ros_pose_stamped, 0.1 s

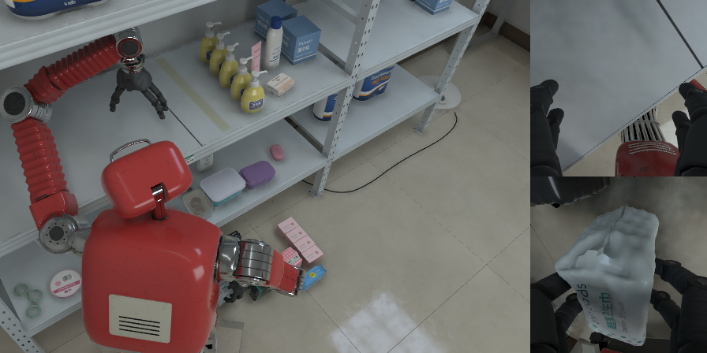R 419 -137 58, 6 49 -87, -70 -60 -38, 53, tips 18 -34 146, 18 35 146, -18 31 146, -18 -33 146. L 541 162 929, 0 0 -100, 0 -100 0, 126, tips 18 74 147, 18 -74 147, -18 -74 147, -18 74 147. Camera -459 -259 1913, 64 1 -77, 12 -99 9
right_pose: {position: {x: 0.4189, y: -0.1366, z: 0.0582}, orientation: {x: -0.892, y: 0.374, z: 0.071, w: 0.245}}
right_gripper: {position: 0.0532}
right_thumb: {thumb_x: 0.0184, thumb_y: -0.0338, thumb_z: 0.1461}
right_index: {index_x: 0.0184, index_y: 0.0354, index_z: 0.1462}
right_middle: {middle_x: -0.0184, middle_y: 0.0308, middle_z: 0.1460}
right_ring: {ring_x: -0.0184, ring_y: -0.0332, ring_z: 0.1457}
left_pose: {position: {x: 0.5407, y: 0.1624, z: 0.9294}, orientation: {x: 1.000, y: 0.000, z: -0.001, w: 0.001}}
left_gripper: {position: 0.1261}
left_thumb: {thumb_x: 0.0184, thumb_y: 0.0740, thumb_z: 0.1466}
left_index: {index_x: 0.0184, index_y: -0.0740, index_z: 0.1466}
left_middle: {middle_x: -0.0184, middle_y: -0.0741, middle_z: 0.1465}
left_ring: {ring_x: -0.0184, ring_y: 0.0741, ring_z: 0.1465}

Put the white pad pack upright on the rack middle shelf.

right_pose: {position: {x: 0.4178, y: -0.1382, z: 0.0872}, orientation: {x: -0.892, y: 0.374, z: 0.071, w: 0.245}}
right_gripper: {position: 0.0340}
right_thumb: {thumb_x: 0.0184, thumb_y: -0.0239, thumb_z: 0.1451}
right_index: {index_x: 0.0184, index_y: 0.0215, index_z: 0.1442}
right_middle: {middle_x: -0.0184, middle_y: 0.0154, middle_z: 0.1430}
right_ring: {ring_x: -0.0184, ring_y: -0.0202, ring_z: 0.1437}
left_pose: {position: {x: 0.5407, y: 0.1621, z: 0.9296}, orientation: {x: 1.000, y: 0.000, z: -0.001, w: 0.001}}
